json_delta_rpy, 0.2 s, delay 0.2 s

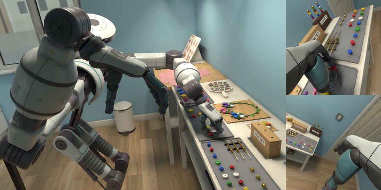R 476 -703 1299, 0 0 -100, 100 0 0, 119, tips 21 -14 152, 30 130 154, 6 130 155. L 724 -180 871, -1 0 -100, -81 59 1, 6, tips 24 -38 133, 27 -74 135, 9 -56 79. Camera 611 -1231 1546, -19 91 -37, 98 15 -13

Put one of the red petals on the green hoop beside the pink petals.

{"left": {"position": {"x": 23.5, "y": 41.8, "z": 8.9}, "rotation": {"roll": 0.2, "pitch": -0.4, "yaw": 17.1}, "grip": 0.00}}
